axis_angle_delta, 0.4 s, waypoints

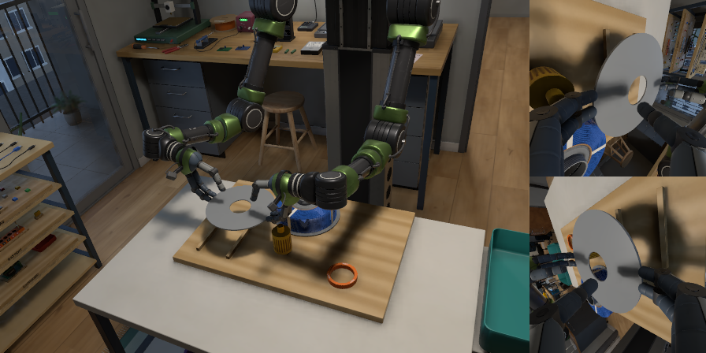R 584 -183 951, 3 68 -73, -4 -73 -68, 51, tips 0 -34 145, 12 34 147, -12 34 147. L 591 -15 950, -3 -68 -73, -3 -73 68, 51, tips 0 34 145, 12 -34 147, -12 -34 147. Base. Camera 1350 529 1681, -68 -47 -56, -50 86 -12

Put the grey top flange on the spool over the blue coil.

right position: -6.1 6.8 0.1; rotation: 0.24 0.05 0.97 4.5; gripper: 3.5; thumb: 0.0 0.0 0.0; index: 0.0 -1.1 -0.2; middle: 0.0 -1.0 -0.1
left position: -7.4 5.9 0.2; rotation: -0.27 0.06 0.96 4.1; gripper: 3.6; thumb: 0.0 0.0 0.0; index: 0.0 0.9 -0.1; middle: 0.0 1.2 -0.1
base: 0.0 0.0 0.0
